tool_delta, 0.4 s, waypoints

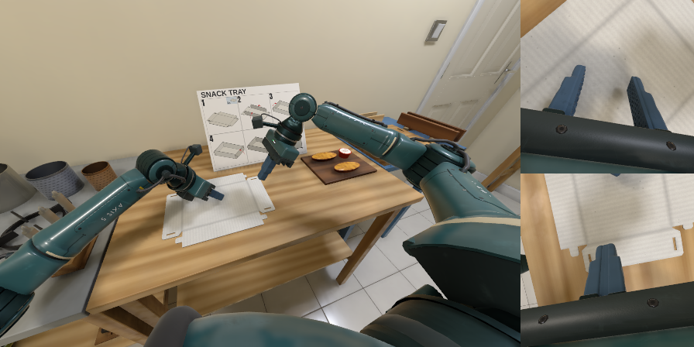R 7 316 392, -45 88 -13, -32 -3 95, 0. L -149 389 396, 35 82 46, 81 -1 -59, 50. Base. Camera 420, 0 62 79, 100 0 0

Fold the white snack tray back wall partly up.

R500500500 L490499517500500500500 B500500500
